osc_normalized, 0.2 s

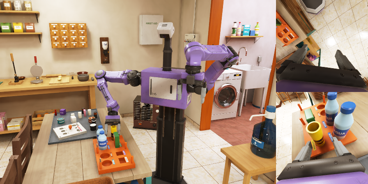R 426 -225 894, 70 40 -60, 50 -86 1, 70. L 519 274 1231, 0 0 -100, 0 100 0, 94. Base. Camera 1445 456 1534, -86 -42 -29, -44 90 0

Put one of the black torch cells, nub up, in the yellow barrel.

[-0.042, -0.080, 0.022, -0.107, 0.196, -0.044, -0.49, 0.000, 0.000, 0.000, 0.000, 0.000, 0.000, -1.00, 0.000, 0.000, 0.000]
